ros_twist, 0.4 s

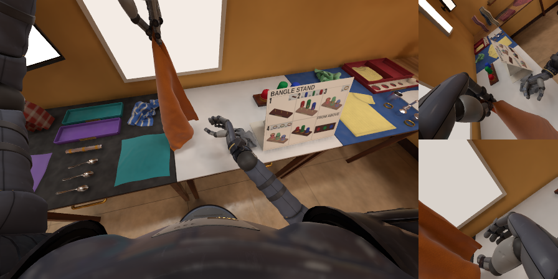R 494 -24 948, 45 87 -21, 89 -43 15, 34, tips 15 23 124, 21 72 125, 4 72 125, -13 72 122, -28 74 109. L 539 115 1263, 3 -13 -99, -24 96 -14, 0, tips 15 -51 121, 23 -55 127, 5 -39 121, -12 -47 122, -28 -49 109. Base. Head -3 58. Camera 119 -4 1429, 53 -3 -85, -5 -100 0

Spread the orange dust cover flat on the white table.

right_twist: {linear: {x: 0.028, y: 0.023, z: -0.004}, angular: {x: 0.00, y: 0.00, z: 0.10}}
right_gripper: {position: 0.052}
right_thumb: {thumb_x: 0.000, thumb_y: -0.025, thumb_z: 0.000}
right_index: {index_x: 0.000, index_y: 0.025, index_z: 0.000}
right_middle: {middle_x: 0.000, middle_y: 0.025, middle_z: 0.002}
right_ring: {ring_x: 0.000, ring_y: 0.025, ring_z: 0.000}
right_little: {little_x: 0.002, little_y: 0.020, little_z: 0.000}
left_twist: {linear: {x: 0.000, y: 0.000, z: 0.000}, angular: {x: 0.00, y: 0.00, z: 0.00}}
left_gripper: {position: 0.000}
left_thumb: {thumb_x: 0.000, thumb_y: 0.000, thumb_z: 0.000}
left_index: {index_x: 0.000, index_y: 0.000, index_z: 0.000}
left_middle: {middle_x: 0.000, middle_y: 0.000, middle_z: 0.000}
left_ring: {ring_x: 0.000, ring_y: 0.000, ring_z: 0.000}
left_little: {little_x: 0.000, little_y: 0.000, little_z: 0.000}
cmd_vel: {linear: {x: 0.000, y: 0.000}, angular: {z: 0.000}}
head: {pan: 0.00, tilt: 0.00}
